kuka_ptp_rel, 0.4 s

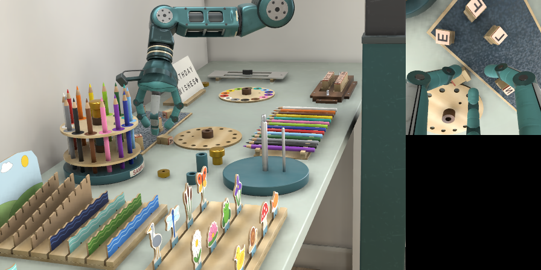R joints -26 7 87 34 -81 98, 402 209 45, 14 -4 -99, 24 -97 7, 41, tips 0 -29 152, 25 14 153, -25 14 153. Torso joints 812. Base. Camera -179 1640 515, 30 -90 -31, -95 -29 -6

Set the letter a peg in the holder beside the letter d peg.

PTP_REL {A1 -0.09, A2 0.35, A3 -4.49, A4 0.39, A5 3.35, A6 -2.18}
GRIP(40.6)
